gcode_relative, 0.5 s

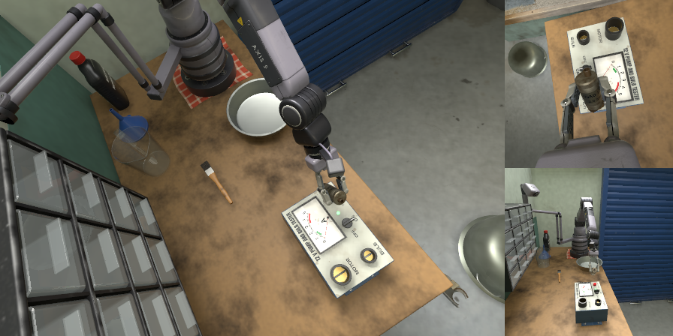R 494 -434 195, 42 -43 -80, -68 -73 4, 29. Camera 452 -599 707, -25 33 -91, 95 25 -17

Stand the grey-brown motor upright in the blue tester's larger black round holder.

G91 G1 X22.1 Y-77.9 Z6.9 A-12.9 B-16.6 C4.7 S17.0
